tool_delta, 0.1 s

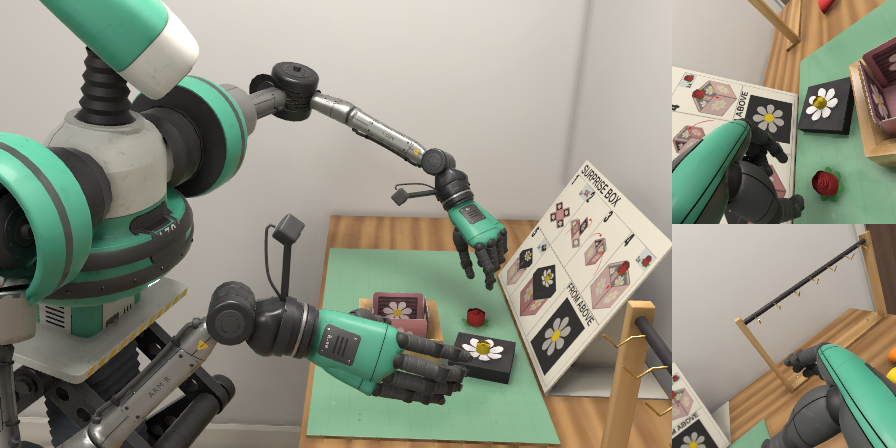R 101 422 689, 68 40 61, 68 -2 -74, 96, tips 15 -12 123, 21 106 124, 4 106 125, -13 107 122, -28 104 102. L 266 556 1128, 21 98 3, -43 7 90, 25, tips 15 -19 124, 15 -75 126, 7 -44 74, -10 -40 66, -21 -39 59. Camera 654, 0 37 93, 100 -1 0

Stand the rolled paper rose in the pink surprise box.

R500500500 L502500508t500500500i500500500m500500499r500500500l500500499
